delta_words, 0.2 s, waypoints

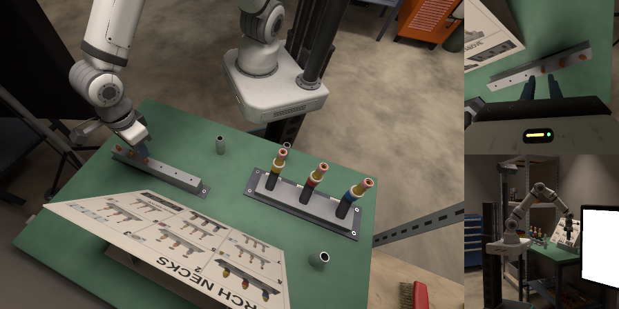R -244 492 324, 1 100 0, -78 1 63, 26. Base. Camera 609, 1 84 54, 100 -1 0

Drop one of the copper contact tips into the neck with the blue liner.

R left 5 down 5 cw 1 B500500500
